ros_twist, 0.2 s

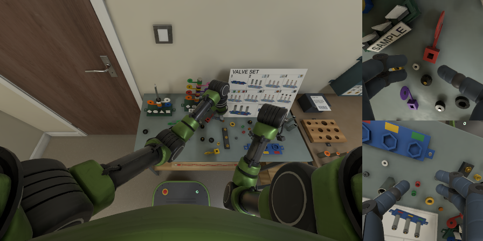R 384 -391 914, 0 0 -100, -38 93 0, 38, tips 0 -28 145, 12 27 147, -12 27 147. L 544 -174 842, 19 25 -95, -57 -76 -31, 39, tips 0 29 130, 12 -28 130, -12 -28 131. Base. Head 0 60. Camera 100 -2 1551, 50 0 -87, 0 -100 0

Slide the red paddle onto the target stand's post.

right_twist: {linear: {x: 0.000, y: 0.000, z: 0.000}, angular: {x: 0.00, y: 0.00, z: 0.00}}
right_gripper: {position: 0.038}
right_thumb: {thumb_x: 0.000, thumb_y: 0.000, thumb_z: 0.000}
right_index: {index_x: 0.000, index_y: 0.000, index_z: 0.000}
right_middle: {middle_x: 0.000, middle_y: 0.000, middle_z: 0.000}
left_twist: {linear: {x: -0.003, y: -0.003, z: -0.127}, angular: {x: -0.38, y: 0.28, z: 0.03}}
left_gripper: {position: 0.039}
left_thumb: {thumb_x: 0.000, thumb_y: 0.000, thumb_z: 0.000}
left_index: {index_x: 0.000, index_y: 0.000, index_z: 0.000}
left_middle: {middle_x: 0.000, middle_y: 0.000, middle_z: 0.000}
cmd_vel: {linear: {x: 0.000, y: 0.000}, angular: {z: 0.00}}
head: {pan: 0.00, tilt: 0.00}
